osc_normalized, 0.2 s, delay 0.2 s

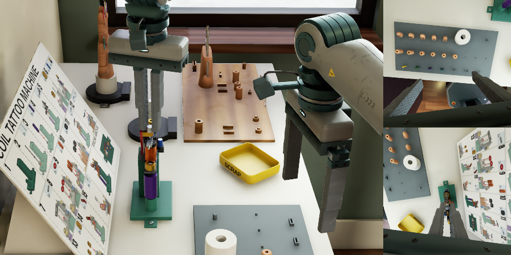R 725 -58 194, 0 0 -100, 86 -50 0, 12. L 528 196 178, 0 0 -100, 0 -100 0, 128. Base. Camera 914 925 767, -23 -83 -50, -97 25 1

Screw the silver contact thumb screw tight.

[0.001, 0.003, 0.001, -0.001, 0.002, -0.005, 0.59, 0.000, 0.000, 0.000, 0.000, 0.000, 0.000, -1.00, 0.000, 0.000, 0.000]
